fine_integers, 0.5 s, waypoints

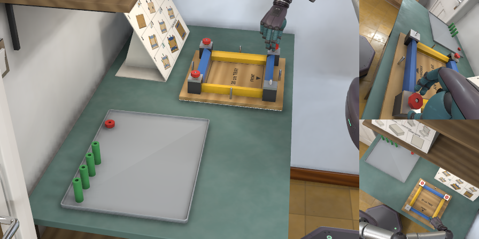R 356 -489 896, 0 0 -100, 38 93 0, 38, tips 15 20 124, 23 73 125, 7 73 125, -10 40 66, -21 39 60. Base. Camera 411 1270 1755, 14 -81 -57, -99 -17 0
35635,-48943,89591,6076,30790,-16,3814,1509,1984,12421,2316,7301,12492,663,7295,12467,-991,4002,6614,-2106,3872,5988,0,0,0

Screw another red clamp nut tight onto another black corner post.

35657,-48945,89345,6092,30807,-2,2313,1519,2493,12430,2351,6619,12539,652,6610,12503,-993,4016,6572,-2106,3972,5988,0,20,1
